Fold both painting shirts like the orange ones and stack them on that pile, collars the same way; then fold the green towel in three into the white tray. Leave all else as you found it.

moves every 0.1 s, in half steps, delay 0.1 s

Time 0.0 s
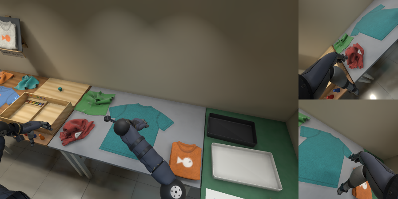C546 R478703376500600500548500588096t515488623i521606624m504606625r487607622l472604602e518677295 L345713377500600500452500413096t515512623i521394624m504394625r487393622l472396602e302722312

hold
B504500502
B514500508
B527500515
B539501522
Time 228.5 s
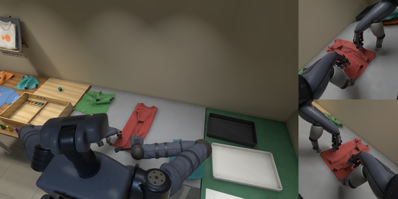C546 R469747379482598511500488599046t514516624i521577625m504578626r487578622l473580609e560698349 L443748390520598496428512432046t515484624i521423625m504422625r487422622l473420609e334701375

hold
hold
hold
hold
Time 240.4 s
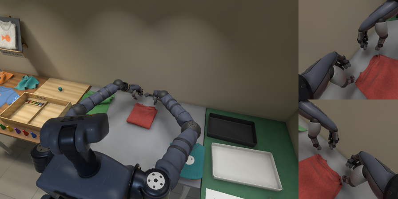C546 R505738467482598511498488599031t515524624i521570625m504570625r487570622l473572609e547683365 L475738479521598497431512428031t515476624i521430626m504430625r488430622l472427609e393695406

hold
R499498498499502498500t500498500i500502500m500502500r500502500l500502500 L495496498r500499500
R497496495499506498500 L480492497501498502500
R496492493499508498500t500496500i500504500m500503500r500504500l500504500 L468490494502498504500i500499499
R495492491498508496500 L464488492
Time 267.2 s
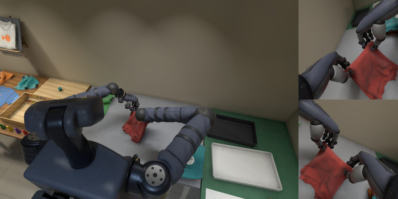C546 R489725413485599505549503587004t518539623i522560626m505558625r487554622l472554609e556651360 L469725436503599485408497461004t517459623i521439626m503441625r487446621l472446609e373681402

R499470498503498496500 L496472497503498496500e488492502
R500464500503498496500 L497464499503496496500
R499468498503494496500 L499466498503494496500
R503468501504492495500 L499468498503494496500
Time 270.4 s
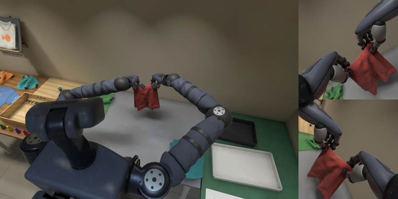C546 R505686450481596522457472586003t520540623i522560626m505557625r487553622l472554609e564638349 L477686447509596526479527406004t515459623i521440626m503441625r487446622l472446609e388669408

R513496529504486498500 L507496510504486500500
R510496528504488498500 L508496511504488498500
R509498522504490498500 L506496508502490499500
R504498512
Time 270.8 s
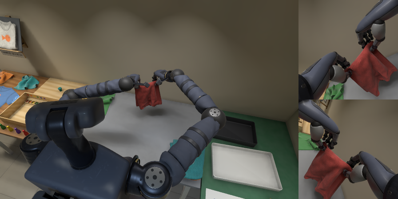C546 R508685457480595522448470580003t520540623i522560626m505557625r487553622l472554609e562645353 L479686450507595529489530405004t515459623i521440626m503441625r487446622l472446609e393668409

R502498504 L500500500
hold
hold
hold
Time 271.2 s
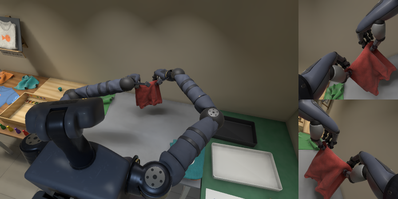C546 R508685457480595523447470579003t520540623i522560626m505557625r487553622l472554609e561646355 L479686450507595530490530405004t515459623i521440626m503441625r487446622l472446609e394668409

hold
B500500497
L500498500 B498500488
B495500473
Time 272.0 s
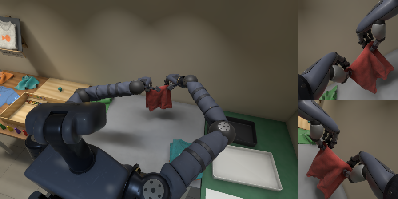C546 R530685443483595525459470586003t520540623i522560626m505557625r487553622l472554609e566646338 L500686440511595528477530407004t515459623i521440626m503441625r487446622l472446609e407668411

R501498497 L501498497 B488501429
B488501429
B488501432
B489501438
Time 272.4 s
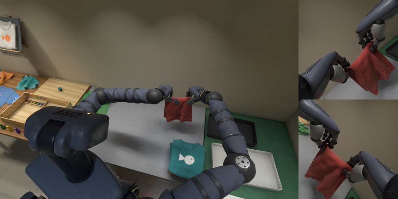C546 R558685416489595528479470593003t520540623i522560626m505557625r487553622l472554609e570646305 L528686419517595525457530415003t515459623i520440626m503441625r487447622l472446609e432668411

B491501447
R496500502 L496500502 B493500459
R496500505 L496500505e496492505 B495500473
B498500487
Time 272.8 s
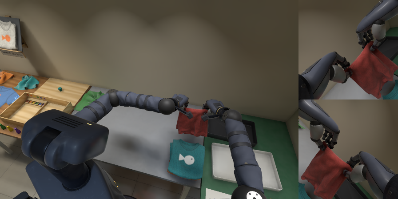C546 R573685393493595530493470595003t519540623i522560626m505557625r487553622l472554609e569647280 L544685401520595523445530422003t516459623i520440626m503441625r487447622l472446609e449668407

R497500506 L497500506
hold
hold
hold
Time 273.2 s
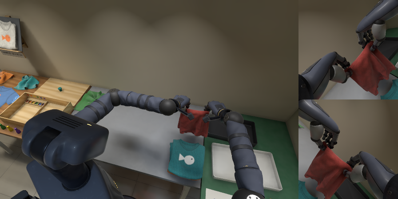C546 R574685393494595530494470595003t519540623i522560626m505557625r487553622l472554609e568647277 L545686401521595522444530423003t516459623i520440626m503441625r487447622l472446609e451667407

hold
hold
hold
hold
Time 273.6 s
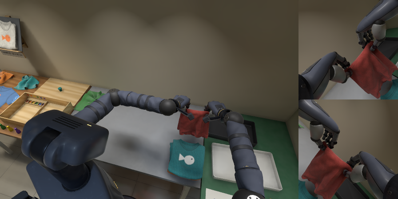C546 R574685392494595530494470595003t519540623i522560626m505557625r487553622l472554609e568647277 L545686400521595522444530423003t516459623i520440626m503441625r487447622l472446609e451667407

hold
hold
hold
hold
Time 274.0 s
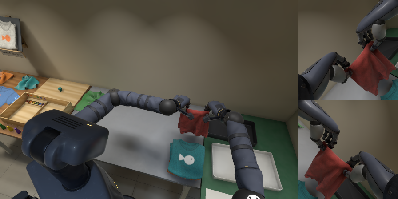C546 R574685392494595530494470595003t519540623i522560626m505557625r487553622l472554609e568647277 L545686400521595522444530423003t516459623i520440626m503441625r487447622l472446609e451667407

hold
hold
hold
hold
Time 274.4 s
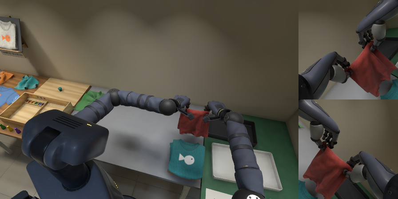C546 R574685392494595530494470595003t519540623i522560626m505557625r487553622l472554609e568647277 L545686400521595522444530423003t516459623i520440626m503441625r487447622l472446609e451667407

R498508496502500499500 L498508496502500499500
R496518493504500500500 L497518495504502498500
R495524491506502499500 L496524493506502499500
R495526491506502499500 L495526491506500499500
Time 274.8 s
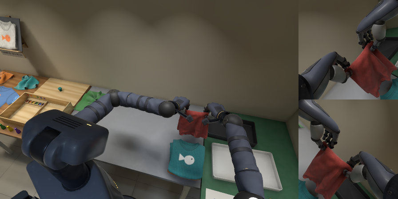C546 R574688391494595532494468595003t519540623i522560626m505557625r487553622l472554609e569648275 L545688400522595524444532424003t516459623i520440626m503441625r487447622l472446609e451668407

R494530489506500499500 L495530491506500499500
R497534490505500497500 L495534491505502497500
R498536492 L496536493
R497538490t499519492 L496538493
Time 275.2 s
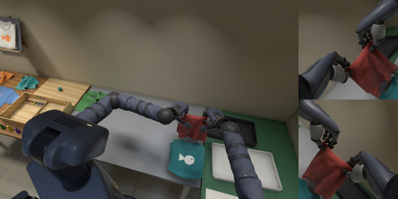C546 R573695390496593536494464593003t519540623i522560626m505558625r487553622l472554609e570652272 L544695398523593528444536426003t516459623i520440626m503441625r487447622l472446609e450672407

R495530487 L496530488
R494522480e502500483 L493522479e504506495
R489514467i498483494 L489514467
R487510457 L487510457
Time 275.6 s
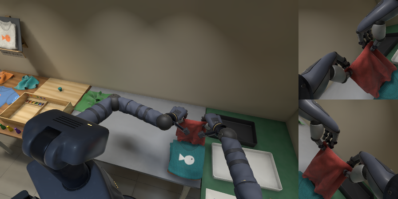C546 R572701386496593536494464593003t519540623i522560626m505558625r487553622l472554609e570654269 L543701394523593528444536426003t516459623i520440626m503441625r487447622l472446609e449676406

R486510456 L487510455
R487512459t499520492l500499500 L487514457501500502500
R489514463m500493497 L488514464
R488514465r500499500 L489514467
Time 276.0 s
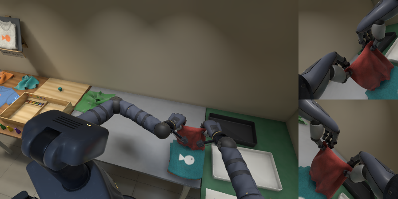C546 R569704377496593536494464593003t519540623i520560626m505557625r487553622l472554609e571653260 L540704385523593528443536426003t516459623i520440626m503441625r487447622l472446609e452678404

R490514469i500482494r500498500 L490514469
R491514471t500520491 L491514471
R491514475m500492497l500499500e499496480 L493514474e509506491
R494510480t499521491i499482493 L493512479e506502494
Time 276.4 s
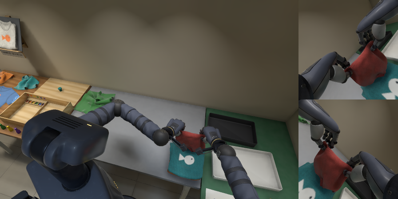C546 R567707370496593536494464593003t519540623i521560627m504558625r487552622l472553609e571654253 L538707378523593528443536426003t516459623i520440626m503441625r487447622l472446609e454681401

R496504488
Rr501498499 L498502496
Rt499522490i498482493m500492496l500499500
hold
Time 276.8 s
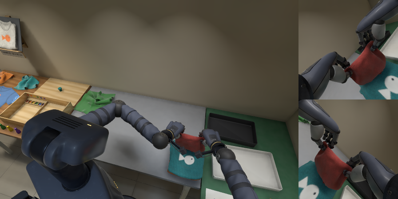C546 R567708368496593536494464593003t519540623i522559627m504557626r487552622l472552609e571653251 L538708376523593528443536426003t516459623i520440626m503441625r487447622l472446609e455682400

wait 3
R497502495 L497500495
R496504488 L495502487
R495504482503500501500 L495506482502500499500
R493506479 L494506480
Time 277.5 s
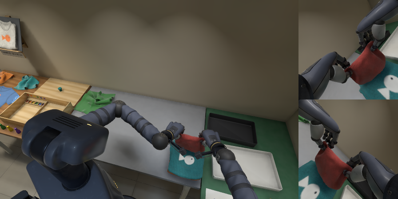C546 R566709367496593536494464593003t519540623i522559627m503557625r488551622l472552609e571653250 L537709375522593528443536426003t516459623i520440626m503441625r487447622l472446609e455682400

R493508479502500499500 L492508477502500499500
R492510477502500499500 L492510477502500499500
R491514475502500499500 L491514475502500499500
R490516473502500499500 L490516473502500499500
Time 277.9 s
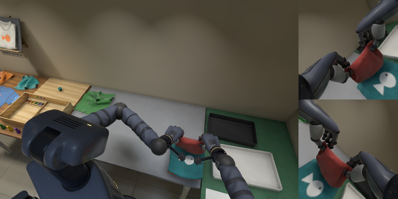C546 R565710362496593538494462592003t519540623i522559627m503557625r488551622l472552609e570654245 L536711370523593529444537426003t516459623i520440626m503441625r487447622l472446609e457684398

R490518472 L491518471504500498500
R490520469502500499500 L491520471
R490524469504500500500 L490524469503500501500e514508484
R490528469e494506476 L490528469503500501500e513512482
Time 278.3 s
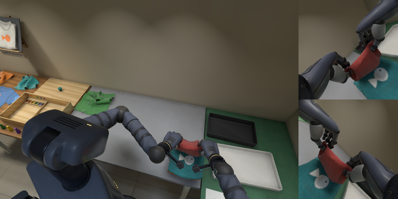C546 R563714356497592539494461592003t519540623i522559627m503557625r488551622l472552609e569655239 L534715364524592531444539427003t516459623i520440626m503441625r487447622l472446609e459687394

R490532469502500499500e495506478 L490530469e509518479
R490532472502500499500 L490532469502500499500
R490534472502500499500 L490534472504500498500
R490532473504500498500 L490534473504500498500
